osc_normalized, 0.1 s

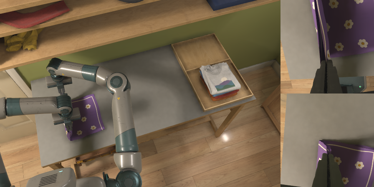R 692 -10 941, 0 15 -99, 2 -99 -15, 3. L 469 -14 942, -1 15 -99, 2 -99 -16, 2. Base. Camera -116 -239 2191, 47 -14 -87, -30 -95 -1

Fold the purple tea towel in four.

[0.001, -0.058, -0.003, 0.010, -0.003, -0.002, 1.00, 0.002, -0.058, -0.008, 0.024, -0.003, 0.000, 1.00, 0.000, 0.000, 0.000]
